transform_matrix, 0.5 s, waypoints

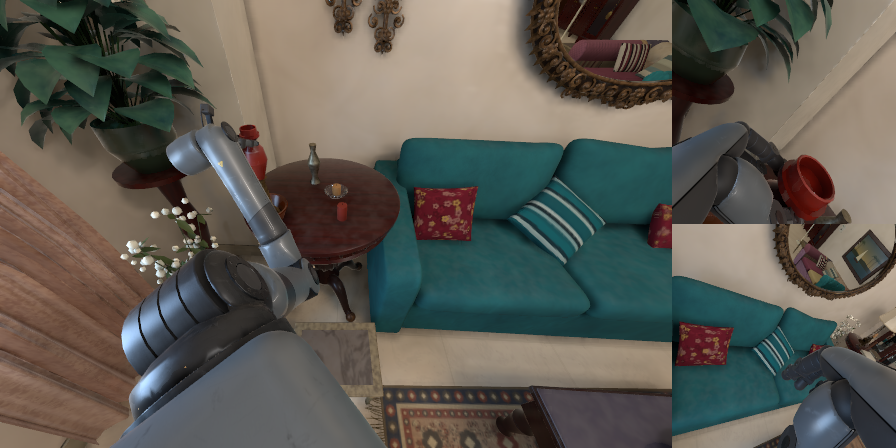R 579 14 1320, 0 0 -100, 100 0 0, 96, tips 17 -13 122, 29 106 124, 6 107 125, -18 107 121. L 347 716 1069, 94 11 -32, 17 -97 17, 12, tips 17 -25 123, 25 -62 124, 6 -45 63, -14 -43 57. Camera 106 63 1345, 49 54 -68, 74 -67 0
right matrix: -0.001 1.000 -0.002 0.579 1.000 0.001 -0.001 0.014 -0.001 -0.002 -1.000 1.320; gripper: 0.096; thumb: 0.017 -0.013 0.122; index: 0.029 0.106 0.124; middle: 0.006 0.107 0.125; ring: -0.018 0.107 0.121
left matrix: 0.293 0.169 0.941 0.347 0.209 -0.972 0.109 0.716 0.933 0.165 -0.320 1.069; gripper: 0.012; thumb: 0.017 -0.025 0.123; index: 0.025 -0.062 0.124; middle: 0.006 -0.045 0.063; ring: -0.014 -0.043 0.057

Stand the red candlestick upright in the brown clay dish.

right matrix: -0.002 1.000 -0.001 0.579 1.000 0.002 0.000 0.013 0.000 -0.001 -1.000 1.320
left matrix: 0.291 0.169 0.942 0.347 0.208 -0.972 0.110 0.714 0.934 0.164 -0.318 1.070; gripper: 0.015; thumb: 0.017 -0.023 0.123; index: 0.025 -0.065 0.125; ring: -0.013 -0.043 0.057
